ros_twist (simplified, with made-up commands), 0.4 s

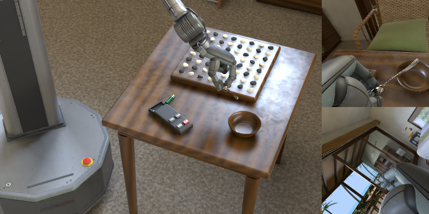R 712 -289 546, 56 82 14, 81 -57 14, 114, tips 18 -13 147, 25 124 148, 5 125 149, -15 125 145, -33 123 122. L 419 620 100, 24 -10 -97, -9 -99 8, 0, tips 19 -49 146, 27 -65 148, 8 -65 148, -12 -51 67, -26 -49 60. Camera 1622 -18 1316, -68 24 -70, 35 94 -2

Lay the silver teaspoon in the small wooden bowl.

right_twist: {linear: {x: 0.000, y: 0.000, z: 0.000}, angular: {x: 0.00, y: 0.00, z: 0.00}}
right_gripper: {position: 0.114}
right_thumb: {thumb_x: 0.000, thumb_y: 0.000, thumb_z: 0.000}
right_index: {index_x: 0.000, index_y: 0.000, index_z: 0.000}
right_middle: {middle_x: 0.000, middle_y: 0.000, middle_z: 0.000}
right_ring: {ring_x: 0.000, ring_y: 0.000, ring_z: 0.000}
right_little: {little_x: 0.000, little_y: 0.000, little_z: 0.000}
left_twist: {linear: {x: 0.145, y: 0.060, z: 0.025}, angular: {x: 0.50, y: -0.06, z: -0.44}}
left_gripper: {position: 0.000}
left_thumb: {thumb_x: 0.000, thumb_y: 0.000, thumb_z: 0.000}
left_index: {index_x: 0.000, index_y: 0.000, index_z: 0.000}
left_middle: {middle_x: 0.000, middle_y: 0.000, middle_z: 0.000}
left_ring: {ring_x: 0.000, ring_y: 0.000, ring_z: 0.000}
left_little: {little_x: 0.000, little_y: 0.000, little_z: 0.000}
